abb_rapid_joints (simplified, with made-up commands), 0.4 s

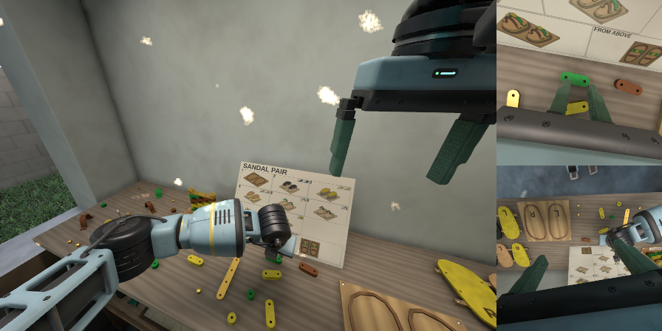R joints 148 28 -78 91 -57 115 -107, 412 -129 451, 0 0 -100, 0 100 0, 110. L joints 101 12 -86 86 -124 80 61, 572 -12 63, 38 -8 -92, -25 -97 -2, 29. Torso joints 426. Base. Camera 195 15 547, 89 15 -43, 16 -99 0
T_ROB_R: MoveAbsJ [148.0,27.9,-77.7,90.6,-57.0,115.2,-106.5], v10, fine, tool0;
T_ROB_R: g_MoveTo 110.0;
T_ROB_L: MoveAbsJ [100.8,11.9,-86.2,86.3,-123.6,79.7,61.4], v10, fine, tool0;
T_ROB_L: g_MoveTo 28.8;
Set_torso [425.8];
Set_base [0.0,0.0,0.0];

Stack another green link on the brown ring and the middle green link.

T_ROB_L: MoveAbsJ [100.5,12.3,-86.3,86.4,-123.8,79.0,60.7], v10, fine, tool0;
T_ROB_L: g_MoveTo 68.8;
Set_base [0.0,0.1,0.0];
